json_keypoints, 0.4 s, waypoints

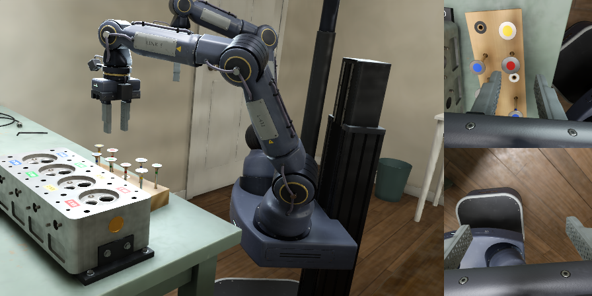R 381 -231 254, 0 0 -100, 0 -100 0, 110. L 522 133 157, -1 0 -100, -74 -68 0, 38. Base. Camera 372 1124 419, -12 -95 -29, -99 9 10
{"right": {"points": [381.6, -230.9, 374.0, 381.3, -165.8, 254.1, 381.3, -295.8, 253.9]}, "left": {"points": [522.4, 133.3, 276.9, 500.2, 113.6, 157.0, 542.9, 153.0, 156.7]}, "base": [0.0, 0.0, 0.000]}

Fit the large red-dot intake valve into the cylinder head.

{"right": {"points": [381.2, -231.3, 374.1, 381.0, -166.2, 254.1, 381.0, -296.2, 254.1]}, "left": {"points": [523.3, 133.9, 273.7, 501.4, 114.3, 153.8, 544.3, 153.4, 153.6]}, "base": [0.3, 0.0, -0.001]}
